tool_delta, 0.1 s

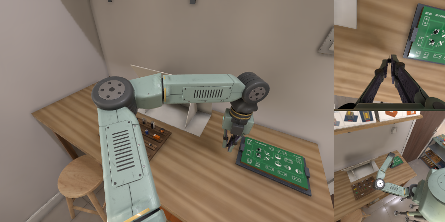R 233 447 358, 0 100 0, 94 0 -34, 8. Base. Camera 540, 0 62 78, 100 0 0

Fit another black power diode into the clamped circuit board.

R517549500500500480492 B500500500
